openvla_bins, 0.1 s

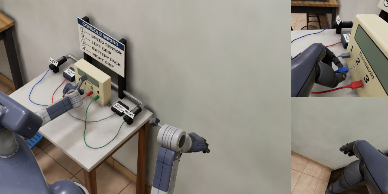R 141 199 1522, -4 69 73, 73 -48 49, 96, tips 15 -12 123, 21 106 124, 4 106 125, -13 107 122, -28 104 102. L -325 -26 2213, 37 14 92, 80 46 -39, 2, tips 16 -35 123, 16 -59 125, 7 -45 62, -10 -43 56, -22 -42 51. Base. Camera 1662, 4 -69 -73

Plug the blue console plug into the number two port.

128 128 128 128 128 128 255 128 128 128 128 128 128 128 128 128 128 128 128 128 128 128 128 128 128 128 128 128 0 128 128 128 128 128 128 127 129 129 128 128 128 128 128 128 128 128 128
